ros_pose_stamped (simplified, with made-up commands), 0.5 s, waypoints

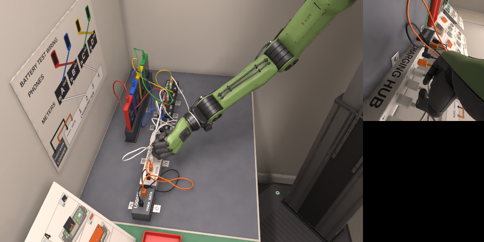R 522 -381 69, 64 -65 -40, 71 71 -2, 3, tips 17 34 107, 18 60 108, 7 44 74, -10 40 66. Base. Camera 807 157 824, -41 -55 -73, -80 60 0
pose: {position: {x: 0.5216, y: -0.3814, z: 0.0689}, orientation: {x: 0.317, y: 0.775, z: -0.216, w: 0.502}}
gripper: {position: 0.0030}
thumb: {thumb_x: 0.0175, thumb_y: 0.0337, thumb_z: 0.1066}
index: {index_x: 0.0181, index_y: 0.0596, index_z: 0.1079}
middle: {middle_x: 0.0066, middle_y: 0.0437, middle_z: 0.0739}
ring: {ring_x: -0.0099, ring_y: 0.0404, ring_z: 0.0664}
base: {forward: 0.0000, left: 0.0000, turn_left: 0.000}

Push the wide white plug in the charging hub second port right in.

pose: {position: {x: 0.5239, y: -0.3846, z: 0.0697}, orientation: {x: 0.317, y: 0.775, z: -0.216, w: 0.502}}
gripper: {position: 0.0020}
thumb: {thumb_x: 0.0175, thumb_y: 0.0346, thumb_z: 0.1066}
index: {index_x: 0.0181, index_y: 0.0594, index_z: 0.1078}
middle: {middle_x: 0.0066, middle_y: 0.0437, middle_z: 0.0740}
ring: {ring_x: -0.0099, ring_y: 0.0404, ring_z: 0.0659}
